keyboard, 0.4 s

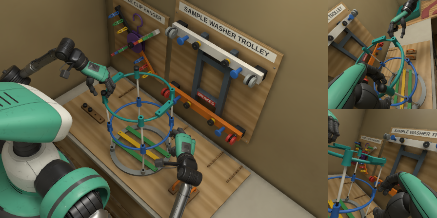R 90 1067 786, -27 78 56, 19 -53 83, 36, tips 15 22 124, 24 72 125, 7 72 125, -10 40 66, -21 39 59. L -184 985 949, 6 100 -2, -100 6 5, 32, tips 15 -24 124, 24 -69 125, 6 -72 126, -10 -40 66, -21 -39 60. Base. Camera 2204, 4 75 67, 100 -6 0

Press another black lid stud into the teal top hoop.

R> x1 L> r14 x2 middle 0 2 -1
